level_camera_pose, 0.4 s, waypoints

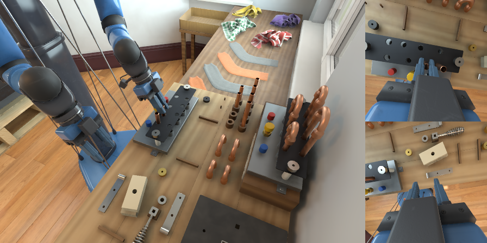R -237 480 320, 34 93 -16, -41 0 -91, 40. L -90 526 524, 39 90 -18, -42 0 -91, 14. Base. Camera 628, -3 75 66, 100 3 0
R441620330534593484459500409040 L478631381539590482458500409014 B500500500

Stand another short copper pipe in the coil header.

L478632381539590482458500409025
